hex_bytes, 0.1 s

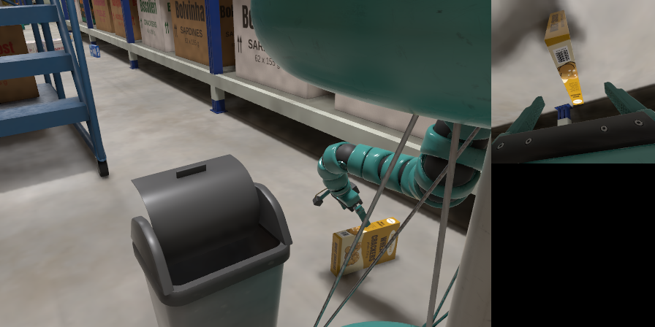R 340 728 1148, 46 87 19, -38 0 93, 110. Camera 955, -1 42 91, 100 4 0

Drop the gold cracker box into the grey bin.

81F7F6858810802816105
